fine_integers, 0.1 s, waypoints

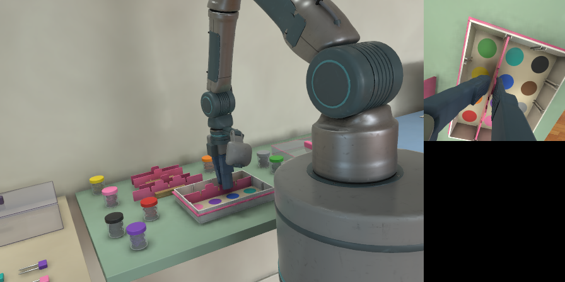R 481 14 35, -2 0 -100, -100 9 2, 10. Base. Camera -428 563 482, 84 -47 -28, -51 -85 -10
48067,1409,3479,21117,-23064,-113,1000,0,0,0

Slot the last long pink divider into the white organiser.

48351,1714,7412,21111,-23056,-84,1000,1,0,0
